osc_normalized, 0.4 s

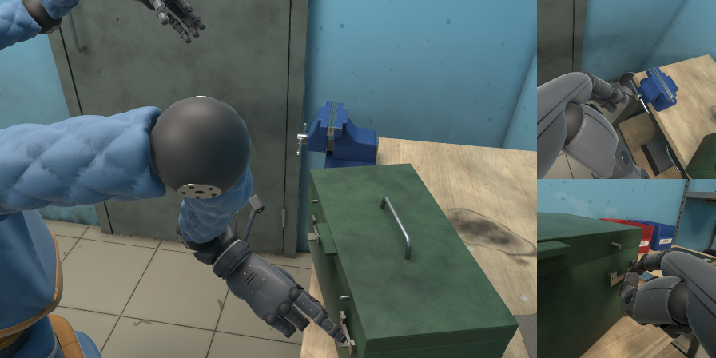R 433 -472 78, 50 -38 -78, -19 -93 32, 0, tips 36 78 94, 30 114 118, 6 40 65, -13 38 60. L 523 92 369, 13 -78 -61, -81 -44 39, 96, tips 17 13 122, 29 -106 124, 6 -107 125, -18 -107 121. Camera 124 -799 650, 47 67 -57, 82 -57 0

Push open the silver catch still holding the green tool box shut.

[-0.004, 0.006, -0.043, 0.000, 0.000, 0.000, 1.00, 0.000, 0.000, 0.000, 0.003, -0.003, 0.001, 0.000, 0.000, 0.000, 0.000, 0.000, 0.000, 0.001, 0.005, -0.001, 0.000, 0.000, 0.000, -1.00, 0.000, 0.000, 0.000, 0.000, 0.000, 0.000, 0.000, 0.000, 0.000, 0.000, 0.000, 0.000]
